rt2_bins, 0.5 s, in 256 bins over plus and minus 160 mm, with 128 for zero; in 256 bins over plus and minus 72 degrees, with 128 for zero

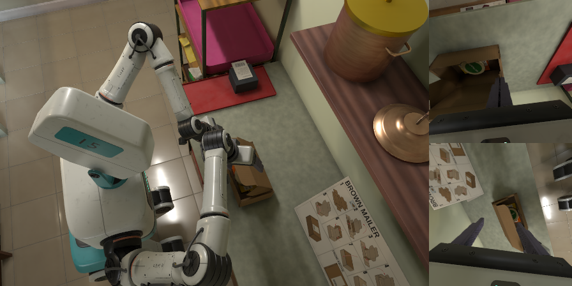R 462 -48 258, 40 1 -92, -80 48 -35, 94. L 476 102 134, 60 1 -80, -1 100 1, 1. Base. Camera 229 -395 1215, 15 43 -89, 96 -29 2

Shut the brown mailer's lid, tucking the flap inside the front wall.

0 128 131 128 128 128 128 67 128 128 128 128 128 128 254 128 128 128
